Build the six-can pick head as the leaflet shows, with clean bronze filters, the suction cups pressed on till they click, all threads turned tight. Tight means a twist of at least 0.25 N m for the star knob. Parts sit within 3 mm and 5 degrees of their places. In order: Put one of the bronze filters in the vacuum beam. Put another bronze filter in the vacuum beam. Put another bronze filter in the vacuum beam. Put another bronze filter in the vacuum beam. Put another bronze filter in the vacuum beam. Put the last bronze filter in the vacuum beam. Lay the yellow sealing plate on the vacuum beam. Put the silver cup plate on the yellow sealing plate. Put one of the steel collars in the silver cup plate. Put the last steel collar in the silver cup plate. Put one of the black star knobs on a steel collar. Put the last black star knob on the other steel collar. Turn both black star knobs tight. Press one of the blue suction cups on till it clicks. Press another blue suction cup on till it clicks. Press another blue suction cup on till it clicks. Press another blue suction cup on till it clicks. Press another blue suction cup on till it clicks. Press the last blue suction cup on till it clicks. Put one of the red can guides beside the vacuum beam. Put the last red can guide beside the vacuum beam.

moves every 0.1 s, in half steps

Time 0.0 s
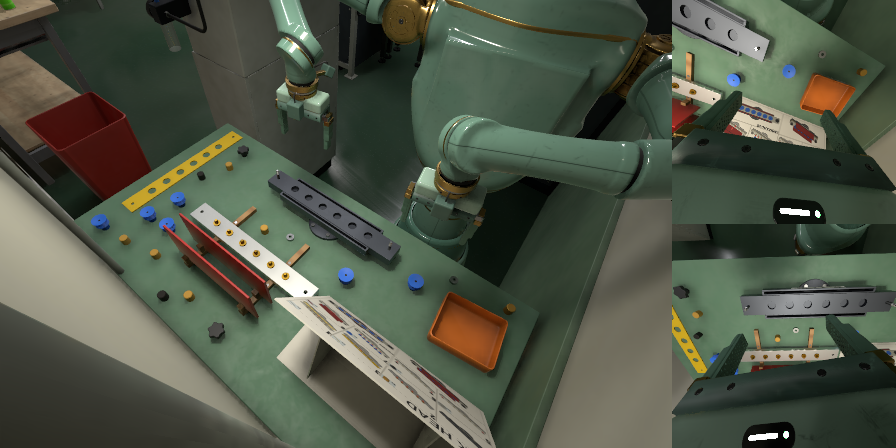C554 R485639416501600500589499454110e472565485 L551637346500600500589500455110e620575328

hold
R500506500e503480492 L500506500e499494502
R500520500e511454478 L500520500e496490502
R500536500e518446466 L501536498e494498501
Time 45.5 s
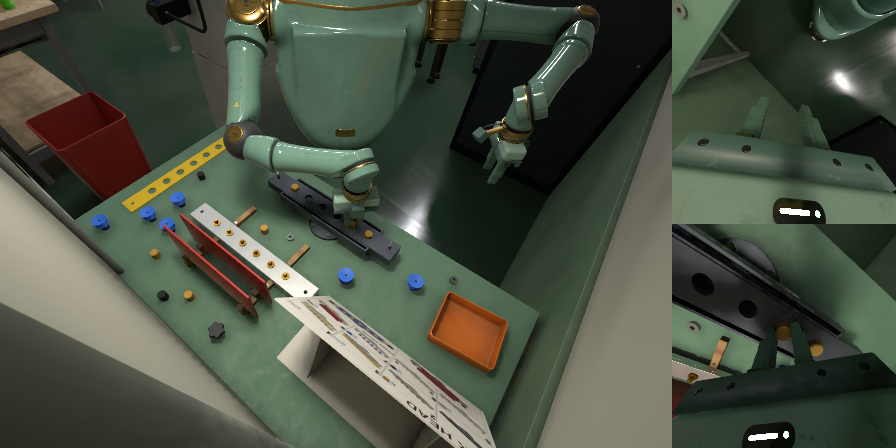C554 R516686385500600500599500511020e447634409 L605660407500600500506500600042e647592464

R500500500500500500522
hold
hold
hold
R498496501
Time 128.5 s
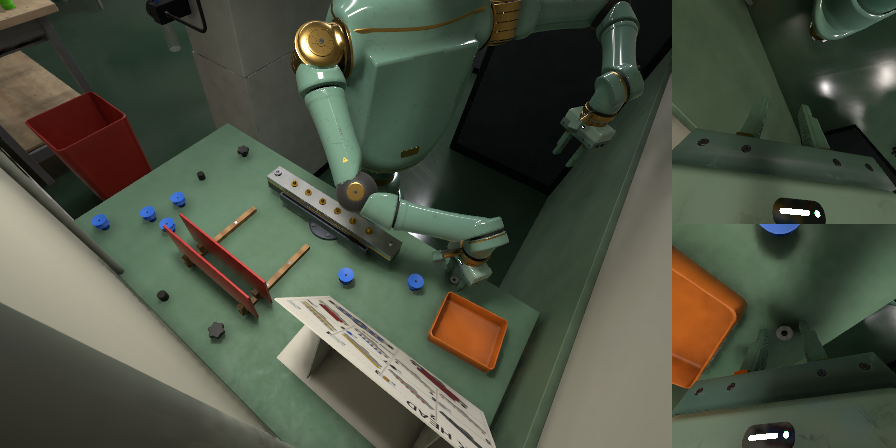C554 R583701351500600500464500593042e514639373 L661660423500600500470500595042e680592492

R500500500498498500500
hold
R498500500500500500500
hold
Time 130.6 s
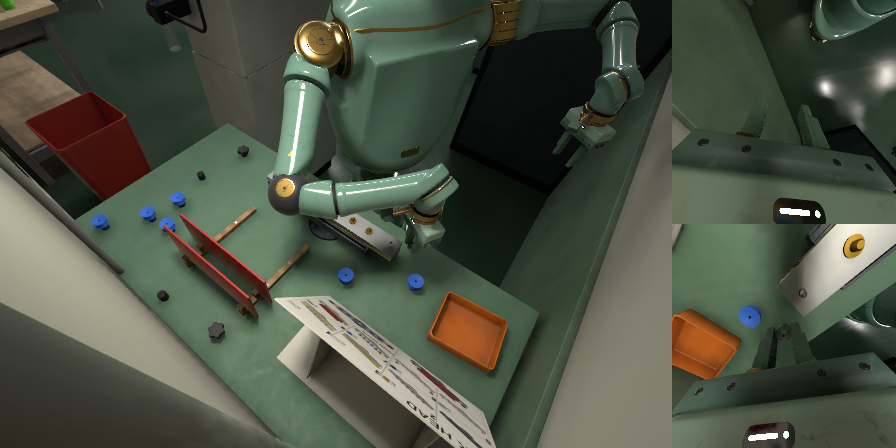C554 R549676363501600499464502593021e477630365 L661660423500600500470500595042e680592492

R447478521
R468494514
R485504507
hold
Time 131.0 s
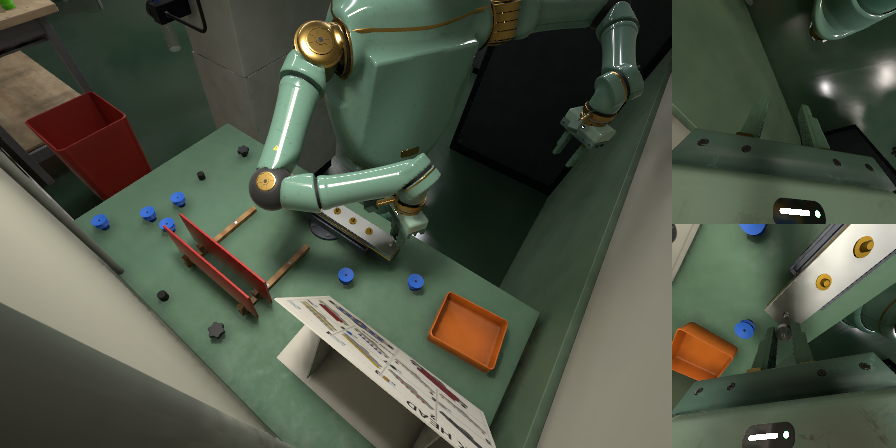C554 R541674366500600499464500593021e469628366 L661660423500600500470500595042e680592492

R498502500
hold
hold
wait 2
R496502501
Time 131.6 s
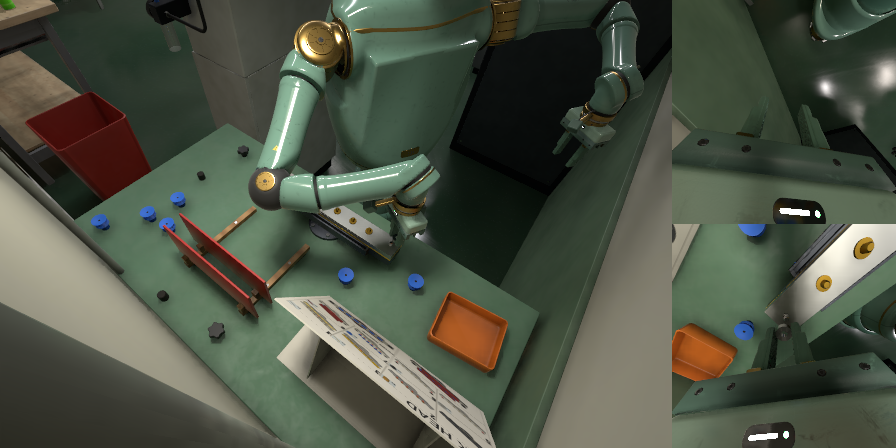C554 R541674366500600500464500593021e469628366 L661660423500600500470500595042e680592492

R494506501
R494508503
R494508503
R492508501
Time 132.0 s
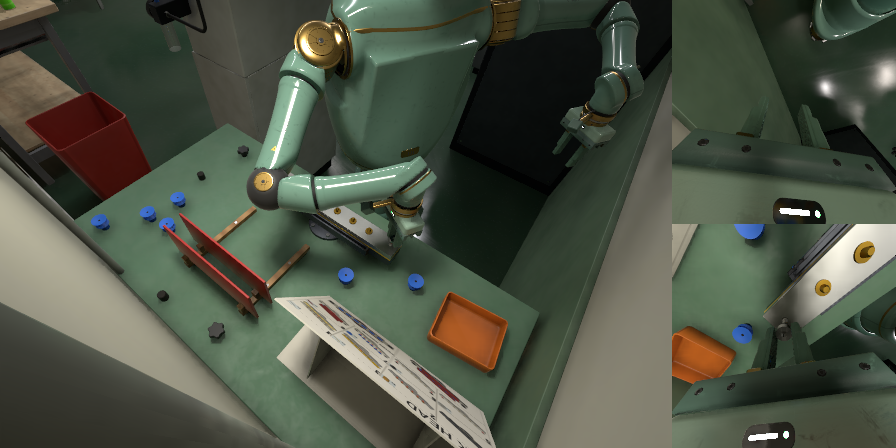C554 R540676366500600500464500593021e468629367 L661660423500600500470500595042e680592492

R492508501
R494508503
R496508503
R498508500e495514507
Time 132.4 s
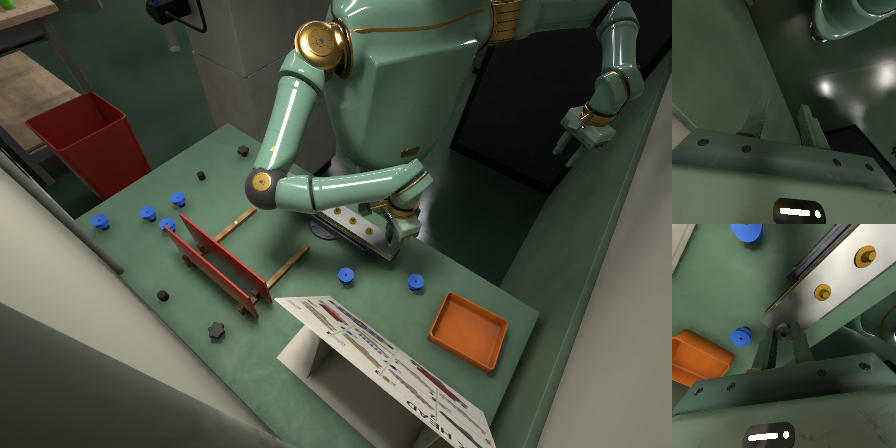C554 R539678367500600500464500593021e467630368 L661660423500600500470500595042e680592492

R498508498
R498510500
R500510500
R500510502
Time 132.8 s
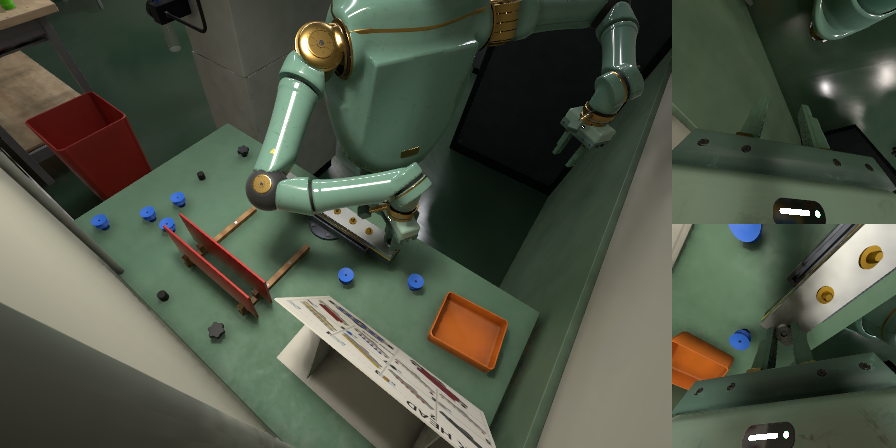C554 R539680366500600500464500593021e466632369 L661660423500600500470500595042e680592492

R500510502
R500510500
R500510500
hold
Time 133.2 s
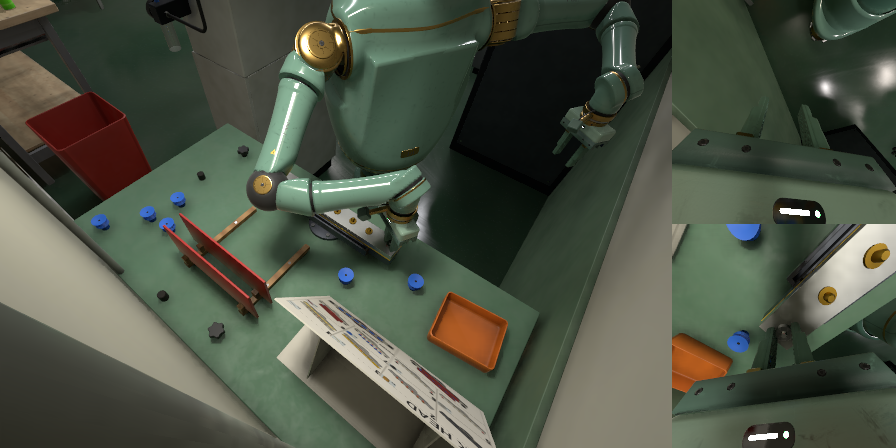C554 R539682366500600500464500593021e467633369 L661660423500600500470500595042e680592492

R500500500
hold
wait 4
R500500500500500500535
hold
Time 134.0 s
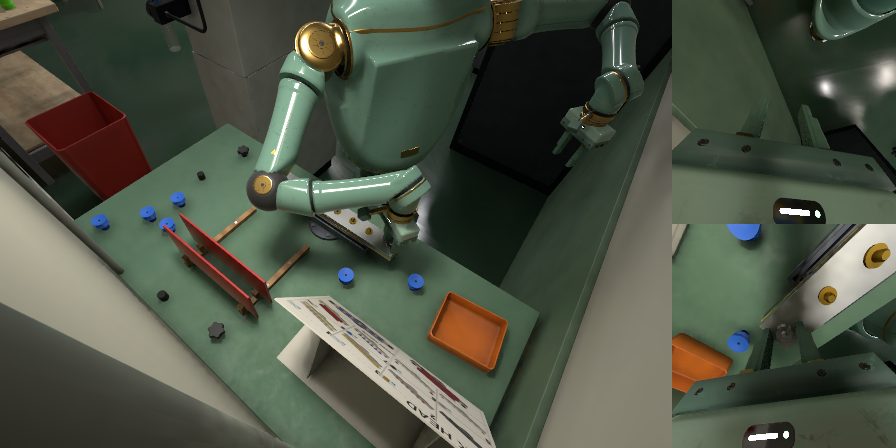C554 R539682366500600500464500593047e467633369 L661660423500600500470500595042e680592492

hold
hold
R498494502
R498478502
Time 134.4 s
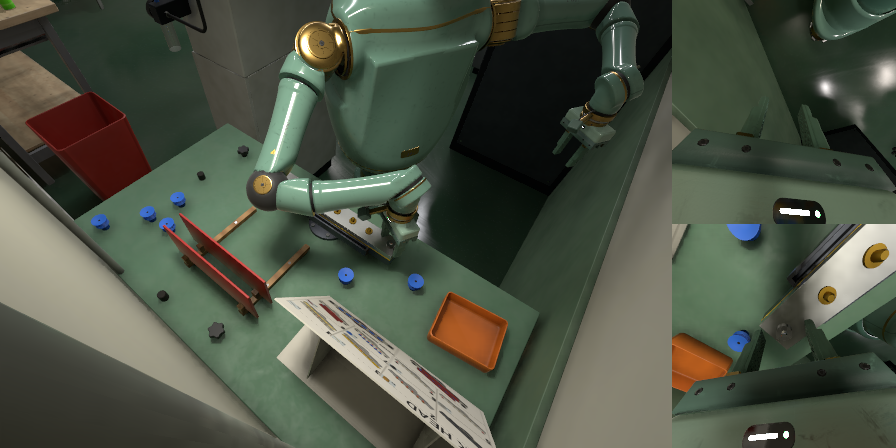C554 R539681366500600500464500593056e467633369 L661660423500600500470500595042e680592492

R496458499500502500500
R485438493500504500500
R467430485500506502500
R443434473501510504500
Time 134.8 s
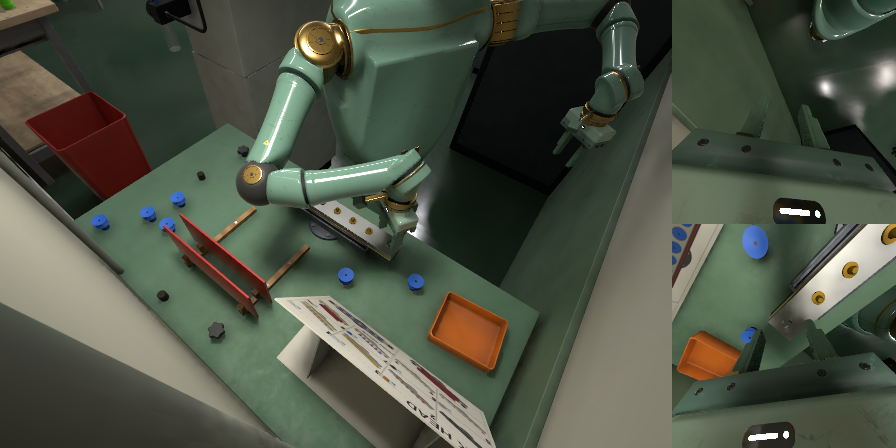C554 R535670365499600499466501594056e464624366 L661660423500600500470500595042e680592492

R421448463501514504500
R405462455501516504500
R399476455501516506500e423468536
R395488453501518508500e428476541
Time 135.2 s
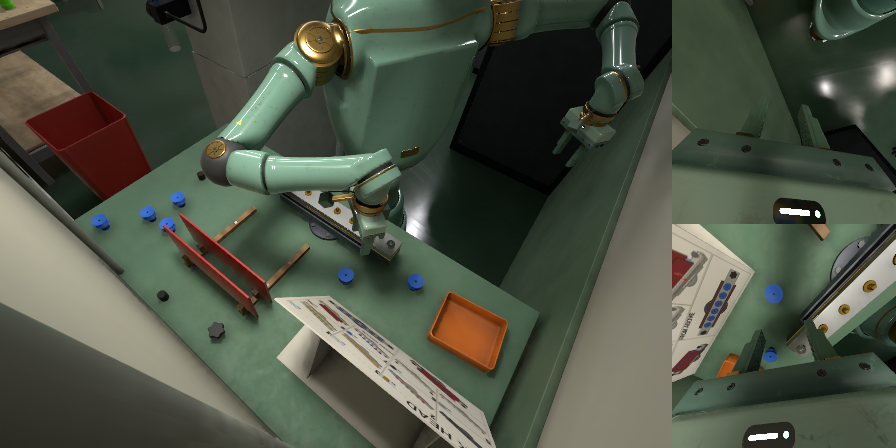C554 R514662355496600500478499598056e448615370 L661660423500600500470500595042e680592492

R394496451499518508500
R396498451499516506500
R396498451499516506500
R396500451499518506500
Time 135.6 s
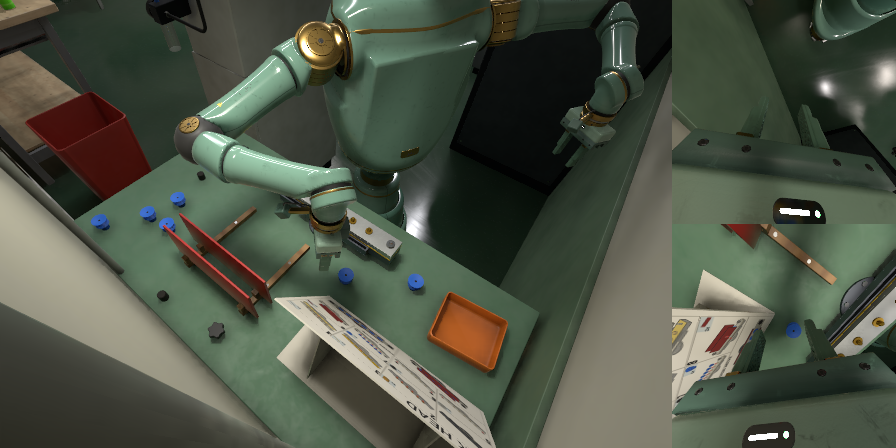C554 R493661344491600501490498599056e436609379 L661660423500600500470500595042e680592492

R396500451497518507500
R397498453497514507500
R395498453497512507500
R396500451499510504500
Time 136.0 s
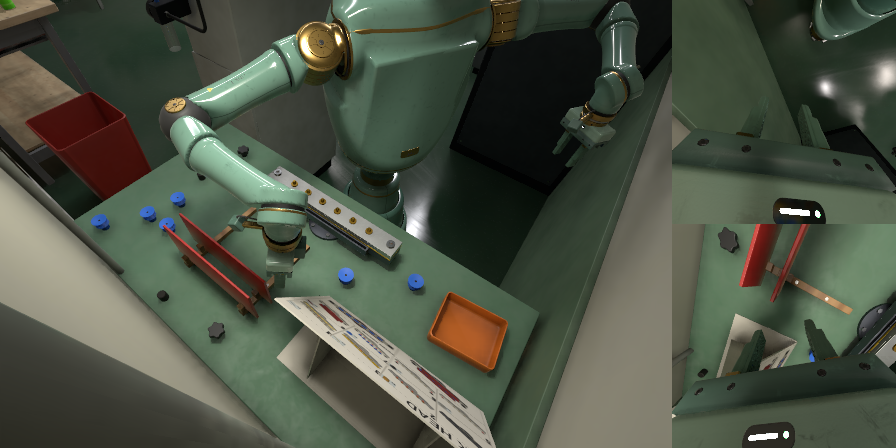C554 R471661334488599501500499600056e429604386 L661660423500600500470500595042e680592492

R400500452498506502500
R414498458498504502500
R427498468
R445500475
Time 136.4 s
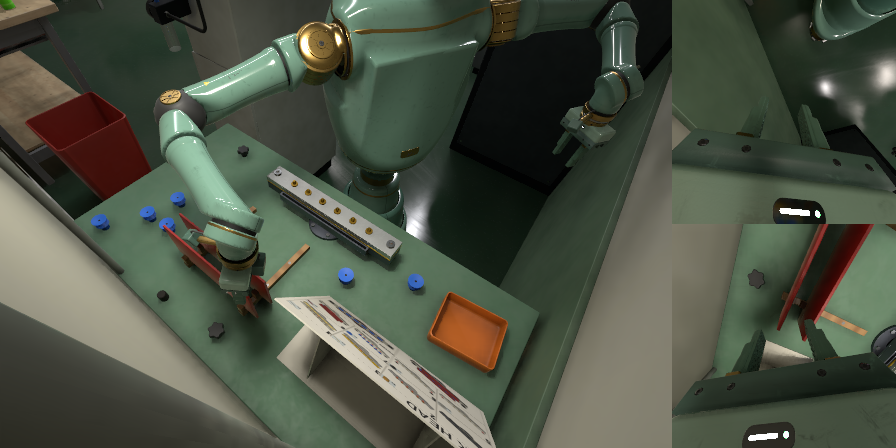C554 R454662326487599501503499600056e426602389 L661660423500600500470500595042e680592492

R451504476
R442516471
R431532467
R436556468
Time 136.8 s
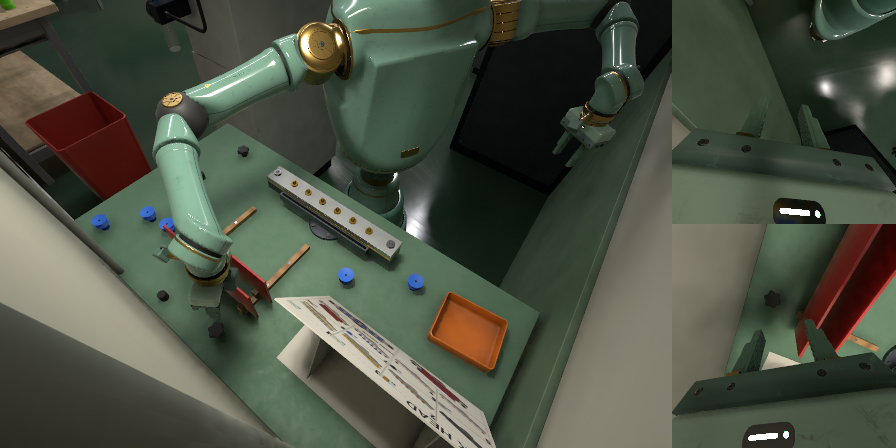C554 R441666320487599501503500600056e427603389 L661660423500600500470500595042e680592492

R449576476
R467590485
R485592493
R495574497
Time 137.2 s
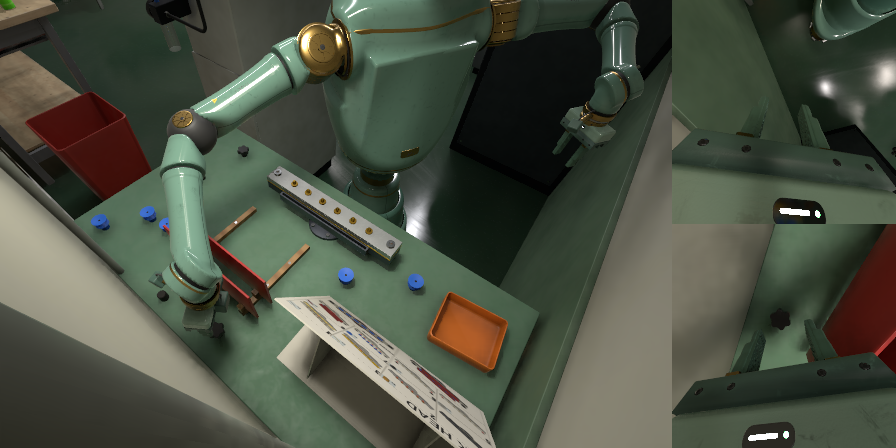C554 R435683317487599501503499600056e430610386 L661660423500600500470500595042e680592492

R502548500
R502522500
R502508500
hold
hold
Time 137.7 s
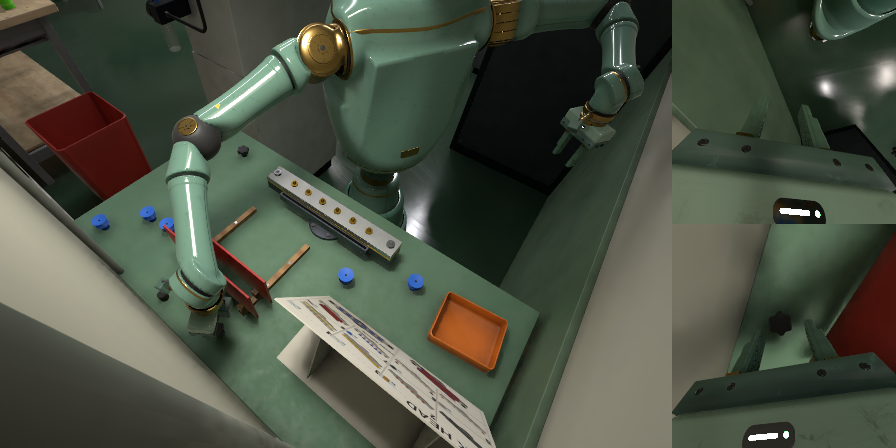C554 R435689317487599500503500600056e432613385 L661660423500600500470500595042e680592492

hold
R500500502
R498504500500504500500
R498510498500510502500
R497514494500514502500
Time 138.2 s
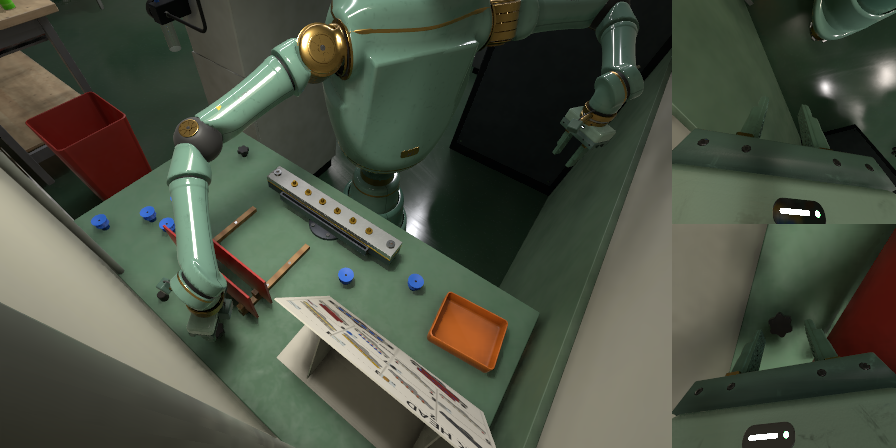C554 R435691317486599501508500600056e432614385 L661660423500600500470500595042e680592492

R495516495500516500500
R495522497500514500500
R498526498500508500500
R500528500500504500500
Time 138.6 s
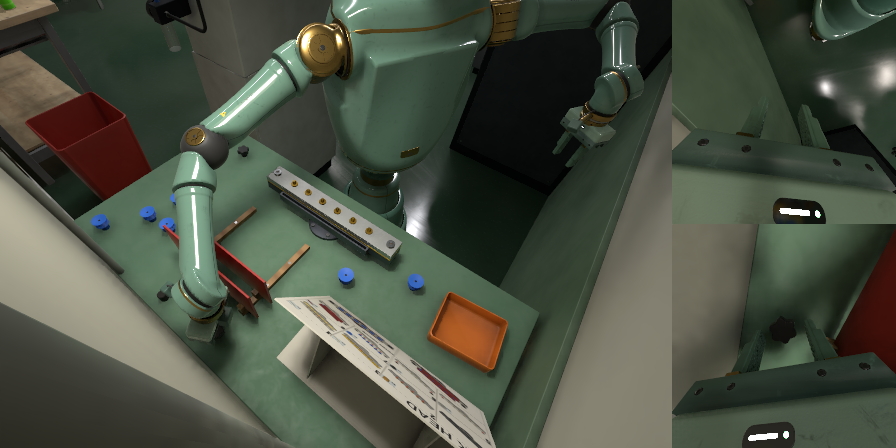C554 R434695316486599503516499599056e435617383 L661660423500600500470500595042e680592492

R498524500
hold
hold
R500498500
hold
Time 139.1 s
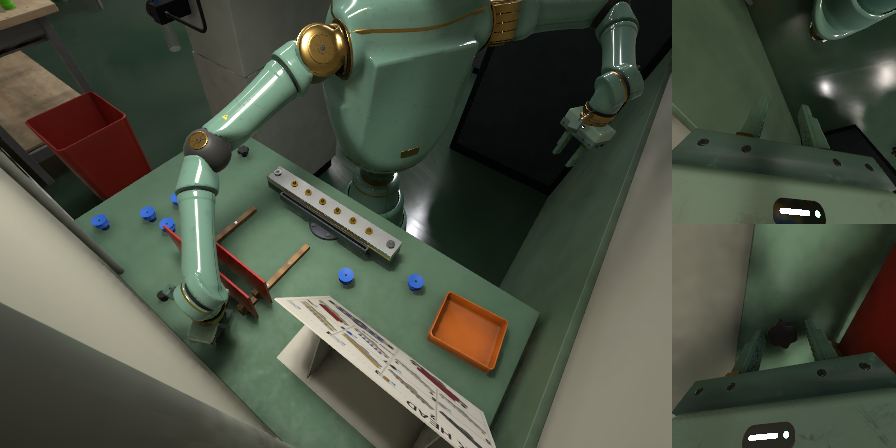C554 R434698316486599503516500599056e436619382 L661660423500600500470500595042e680592492

R500500500498500500460
R500500500498500500460
R500498500500500502460
hold
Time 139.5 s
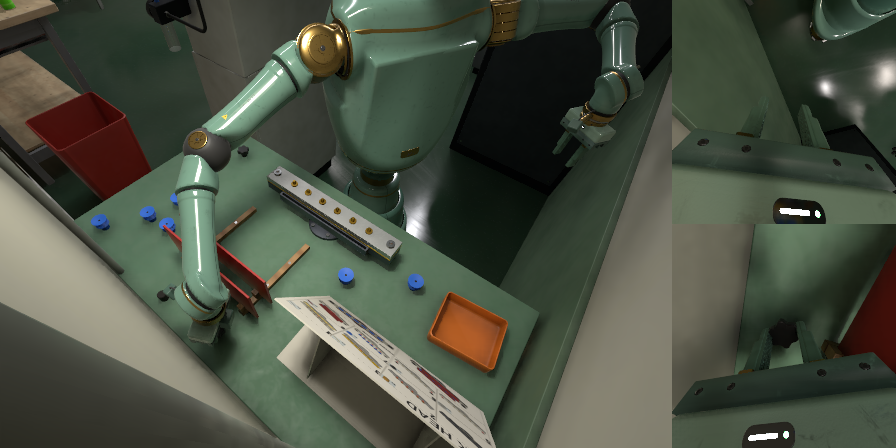C554 R434698316486599502516500599034e436619382 L661660423500600500470500595042e680592492

R500496500500500500500
R500480502
R498458502
R500430502
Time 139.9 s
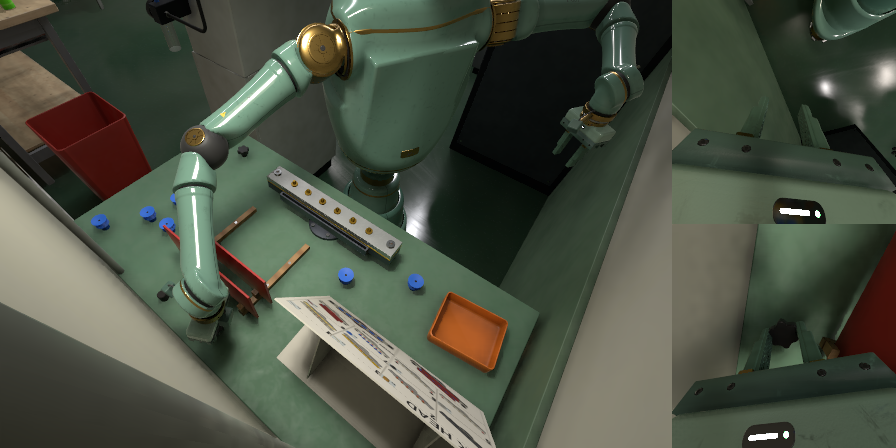C554 R434695316486599502516500599034e434616383 L661660423500600500470500595042e680592492

R502408502
R509396507502496500500
R518394511502492498500
R538404522502482498500
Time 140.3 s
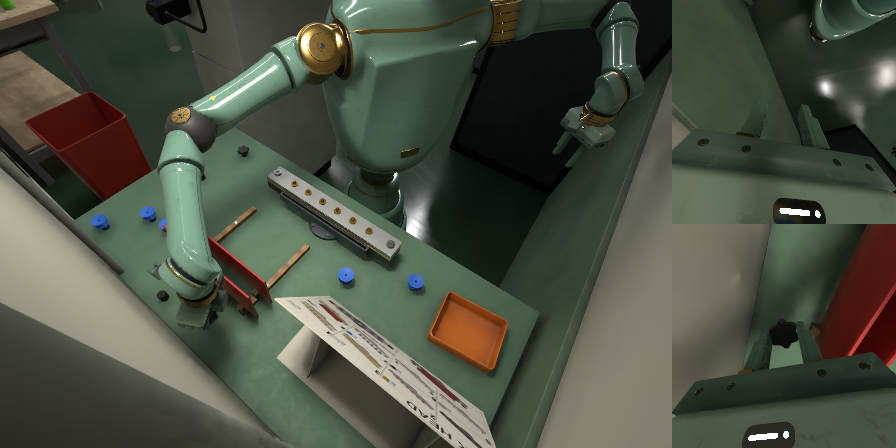C554 R436674317486599501513501599034e429608386 L661660423500600500470500595042e680592492

R560420532504470497500
R580442541503460495500
R591458545503456495500
R598476550503452495500
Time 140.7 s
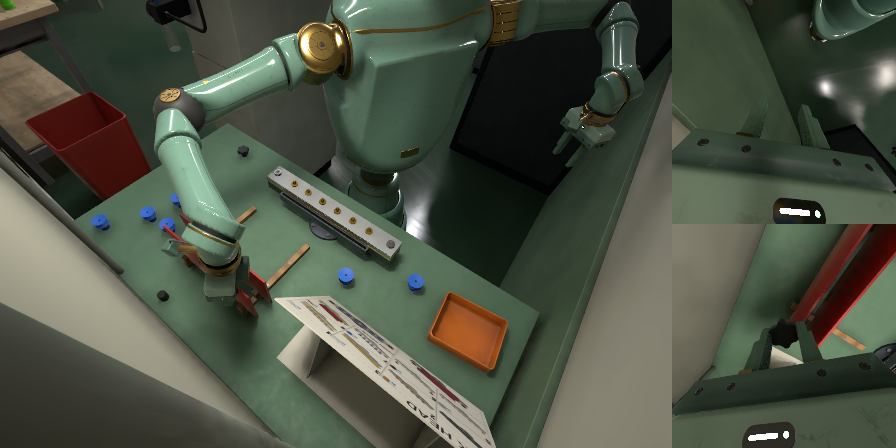C554 R451660324488599499488500599034e426602390 L661660423500600500470500595042e680592492

R602488551503450495500
R604496551503448495500
R602498551502448498500
R602500551502450498500
